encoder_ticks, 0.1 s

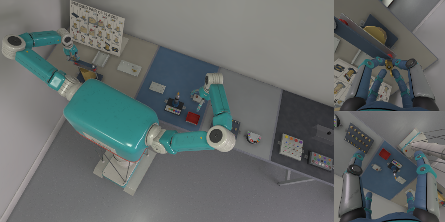R joints -16 134 31 112 -47 82 122, 337 -363 1281, 0 0 -100, 0 100 0, 126, tips 0 -73 123, 72 0 123, 0 72 123, -72 0 123. L joints 32 113 -54 119 -79 62 -159, 292 518 1064, -1 0 -100, -100 -4 1, 22, tips 0 18 123, 18 0 123, 0 -18 123, -17 0 123. Torso joints 582. Base. Camera -293 -350 2419, 38 10 -92, 47 -88 10
1867,3576,2395,3321,1515,2978,3439,126,0,-73,123,72,0,123,0,72,123,-72,0,123,2412,3330,1433,3403,1150,2756,239,22,0,18,123,18,0,123,0,-18,123,-17,0,123,582,0,0,2048

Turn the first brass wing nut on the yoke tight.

1867,3576,2395,3321,1515,2978,3439,126,0,-73,123,72,0,123,0,72,123,-72,0,123,2414,3332,1436,3402,1155,2760,277,22,0,18,123,17,0,123,0,-18,123,-18,0,123,582,0,0,2048
